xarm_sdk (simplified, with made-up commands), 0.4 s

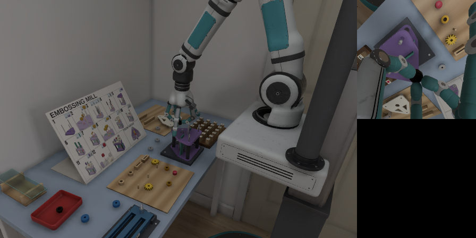R 421 1 184, 0 0 -100, 100 6 0, 15, tips 0 -16 132, 101 -33 138, 9 12 133, -9 13 132, -102 -33 138. Base. Camera -65 792 686, 47 -75 -46, -83 -55 5
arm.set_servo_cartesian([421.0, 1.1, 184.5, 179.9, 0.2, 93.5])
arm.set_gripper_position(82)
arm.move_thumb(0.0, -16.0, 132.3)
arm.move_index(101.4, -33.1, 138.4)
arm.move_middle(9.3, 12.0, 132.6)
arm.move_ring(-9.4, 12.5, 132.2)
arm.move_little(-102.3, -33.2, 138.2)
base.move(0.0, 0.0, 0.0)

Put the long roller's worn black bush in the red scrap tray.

arm.set_servo_cartesian([451.1, 112.2, 184.2, 180.3, 0.0, 89.1])
arm.set_gripper_position(2)
arm.move_thumb(0.0, -13.0, 130.2)
arm.move_index(95.1, -30.7, 142.1)
arm.move_middle(7.5, 9.9, 130.6)
arm.move_ring(-8.4, 9.5, 130.3)
arm.move_little(-103.6, -33.8, 136.8)
